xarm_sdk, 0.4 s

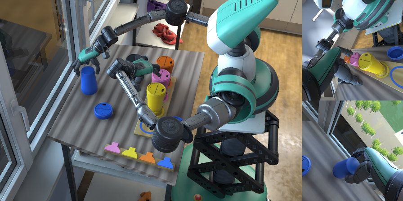R 696 21 110, 0 0 -100, 94 33 0, 69, tips 15 5 124, 24 90 126, 7 89 125, -10 40 66, -22 39 60. L 405 94 205, -4 -35 -94, 67 68 -29, 96, tips 15 8 124, 24 -103 125, 6 -103 125, -10 -40 66, -21 -39 59. Base. Camera 173 1259 1333, 12 -68 -72, -97 -23 5
right.set_servo_cartesian([696.2, 20.7, 110.4, -180.0, 0.0, 109.1])
right.set_gripper_position(615)
right.move_thumb(14.8, 5.4, 124.0)
right.move_index(23.6, 90.2, 125.6)
right.move_middle(6.6, 89.4, 125.1)
right.move_ring(-9.9, 40.1, 66.1)
right.move_little(-21.7, 38.9, 59.9)
left.set_servo_cartesian([405.4, 93.6, 205.1, -163.0, 11.8, 139.2])
left.set_gripper_position(850)
left.move_thumb(15.2, 8.3, 123.9)
left.move_index(23.5, -102.5, 125.3)
left.move_middle(6.0, -102.7, 125.1)
left.move_ring(-9.9, -40.0, 66.1)
left.move_little(-21.4, -39.2, 59.4)
base.move(0.0, 0.0, 0.0)

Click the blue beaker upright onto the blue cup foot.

right.set_servo_cartesian([695.6, 20.8, 103.6, -180.0, 0.0, 109.1])
right.set_gripper_position(387)
right.move_thumb(15.7, 21.5, 123.1)
right.move_index(23.2, 80.2, 125.1)
right.move_middle(6.1, 79.5, 125.2)
right.move_ring(-10.0, 40.6, 65.9)
right.move_little(-21.0, 38.8, 59.1)
left.set_servo_cartesian([433.7, 119.2, 214.2, -146.5, 1.5, 173.6])
left.move_thumb(15.3, 8.4, 123.8)
left.move_index(23.6, -102.8, 125.1)
left.move_middle(6.0, -103.0, 125.2)
left.move_ring(-9.9, -39.8, 66.4)
left.move_little(-20.7, -39.4, 59.7)
